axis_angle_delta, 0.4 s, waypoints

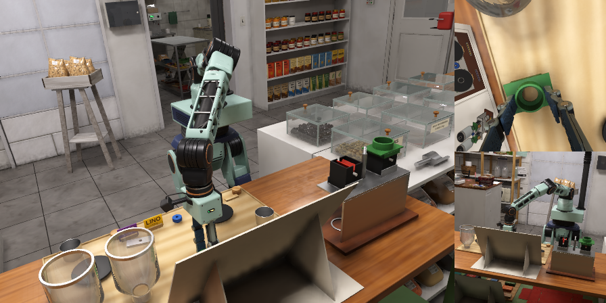R 592 -331 50, 0 -1 -100, -100 -3 0, 54. Base. Camera 1256 -618 647, -80 45 -41, 52 85 -8

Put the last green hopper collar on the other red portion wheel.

position: 0.0 0.0 0.0; gripper: 4.4
base: 0.0 0.0 0.0
